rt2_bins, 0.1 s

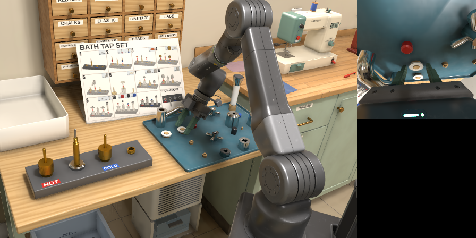R 438 -386 24, 33 38 -87, -75 66 0, 51. Camera 158 769 760, 22 -83 -51, -95 -30 9

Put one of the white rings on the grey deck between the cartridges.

0 128 128 128 128 128 128 152
